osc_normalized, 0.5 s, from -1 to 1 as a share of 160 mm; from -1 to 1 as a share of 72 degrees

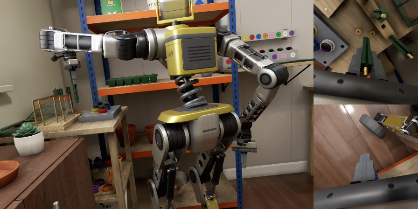R -24 -270 528, -9 11 -99, 64 77 3, 0. L 454 436 1008, 0 0 -100, 96 28 0, 18. Base. Camera -790 424 1033, 93 -34 -17, -36 -93 -10

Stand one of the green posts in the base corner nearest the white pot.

[0.000, 0.000, 0.000, 0.000, 0.000, 0.000, 1.00, -0.137, -0.198, 0.022, 0.000, 0.000, 0.280, 0.86, 0.000, 0.000, 0.000]
